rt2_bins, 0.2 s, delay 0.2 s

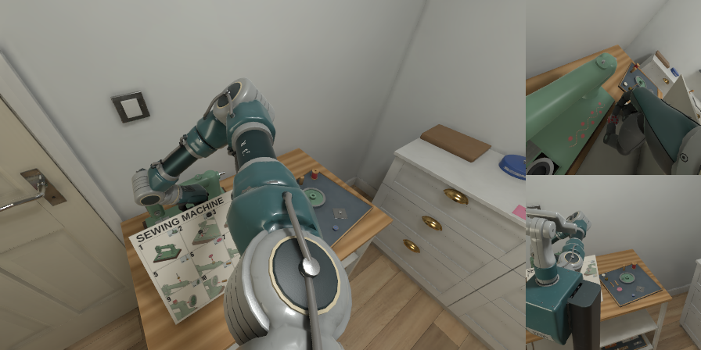R 367 -516 153, -2 -2 -100, -57 -82 3, 8, tips 18 31 107, 18 61 108, 6 45 63, -10 43 56, -22 42 51. Base. Head -80 43. Camera 67 -88 750, 13 -72 -68, -99 -17 0

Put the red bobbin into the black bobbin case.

0 158 148 119 127 128 105 255 128 128 128 128 128 128 128 128 128 128 128 128 128 128 128 128 128 128 128 128
